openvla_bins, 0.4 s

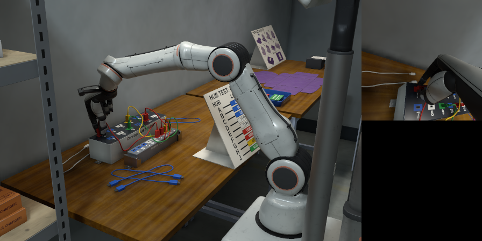R -313 34 1516, 3 92 39, -57 -31 76, 0, tips 13 47 176, 25 71 174, 9 64 89, -15 61 79, -31 60 72. Base. Camera 1560, 1 -93 -36

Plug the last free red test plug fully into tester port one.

128 128 129 118 126 135 0 129 133 126 129 124 125 128 128 128 128 128 128 128 128 128 128 128 128
